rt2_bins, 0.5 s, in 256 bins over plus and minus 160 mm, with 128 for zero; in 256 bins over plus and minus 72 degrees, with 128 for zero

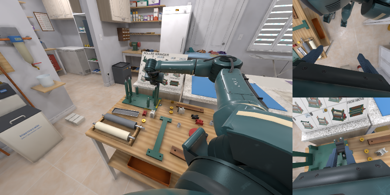R 543 -502 199, 34 -56 -76, -86 -51 -1, 24. L 260 124 418, 0 0 -100, 0 100 0, 110. Base. Head -39 34. Camera 98 -55 508, 64 -51 -57, -62 -78 0

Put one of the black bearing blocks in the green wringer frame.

0 126 125 119 128 130 127 218 128 128 128 128 128 128 0 128 128 128 128 128
